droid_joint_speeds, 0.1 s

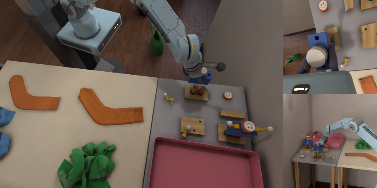R joints 10 54 -14 65 28 48 112, 777 -167 139, 48 11 -87, 24 -97 1, 41. Torso joints 460. Camera 713 -565 701, -22 38 -90, 91 40 -5

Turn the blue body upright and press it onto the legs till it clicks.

[0.03, 0.13, -0.03, -0.23, -0.05, 0.12, 0.03, 0.98, -0.001]
